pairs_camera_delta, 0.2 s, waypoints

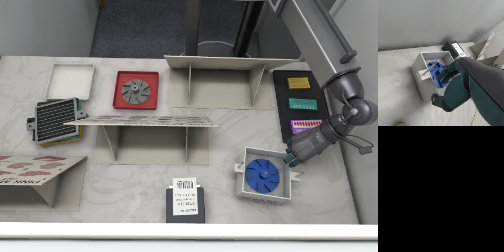R 337 104 799, -1 39 92, -89 42 -19, 33, tips 15 24 122, 24 71 123, 6 72 123, -8 31 76, -18 31 69. Base. Camera 902, 3 -40 -92

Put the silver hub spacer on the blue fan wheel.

position x=+42 y=-12 z=+20 rotation rx=+0.2 ry=-2.9 rz=-5.3 grip=-1 thumb thumb_x=+0 thumb_y=+0 thumb_z=+0 index index_x=+0 index_y=+1 index_z=-1 middle middle_x=+0 middle_y=+0 middle_z=+0 ring ring_x=+0 ring_y=+0 ring_z=+1 little little_x=+0 little_y=+0 little_z=+1 | base forward=+0 left=+0 turn_left=+0.0
